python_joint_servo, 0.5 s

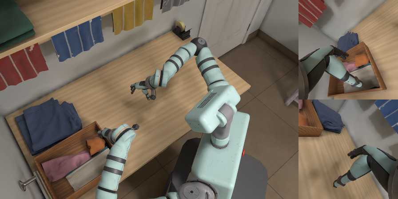R joints 94 75 -64 130 100 -103 113, 480 -179 1013, 0 0 -100, 100 -6 0, 80, tips 12 -7 104, 18 85 105, 4 86 105. L joints 88 59 -49 122 104 -113 105, 494 111 1037, 0 -1 -100, -99 17 0, 79, tips 12 6 104, 18 -86 105, 3 -85 105. Torso joints 191. Base. Camera 167 483 2052, 21 -52 -83, -92 -39 2
right.servo_j([1.643, 1.313, -1.121, 2.270, 1.742, -1.790, 1.979])
right.gripper.move(0.080)
right.move_thumb(0.012, -0.007, 0.104)
right.move_index(0.018, 0.085, 0.105)
right.move_middle(0.004, 0.086, 0.105)
left.servo_j([1.529, 1.035, -0.852, 2.127, 1.812, -1.980, 1.834])
left.gripper.move(0.079)
left.move_thumb(0.012, 0.006, 0.104)
left.move_index(0.018, -0.086, 0.105)
left.move_middle(0.003, -0.085, 0.105)
torso.move(0.191)
base.move(0.000, 0.000, 0.000)

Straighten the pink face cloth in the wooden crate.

finish()
